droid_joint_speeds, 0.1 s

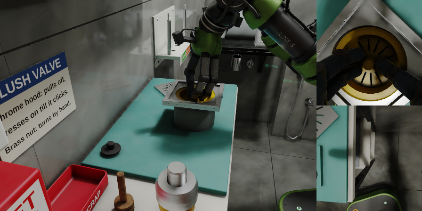R joints 12 17 126 47 -110 117, 555 -234 945, 34 -1 -94, -27 -96 -9, 126, tips 0 -75 146, 12 74 147, -12 74 147. L joints -17 37 92 19 -100 123, 676 47 940, 23 23 -95, 27 -95 -16, 15, tips 0 17 146, 12 -15 147, -12 -16 147. Torso joints 507. Camera 804 585 1199, -7 -88 -47, -100 9 -3

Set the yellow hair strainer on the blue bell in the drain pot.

[0.00, 0.00, 0.00, 0.00, 0.00, 0.00, 0.00, 0.000, 0.000, 0.000, 0.000, 0.000, 0.000, 0.000, 0.000, 0.000, 0.13, 0.16, -0.10, 0.12, 0.06, 0.07, 0.84, 0.000, 0.000, 0.000, 0.000, 0.003, -0.010, 0.000, 0.000, 0.000, 0.000]
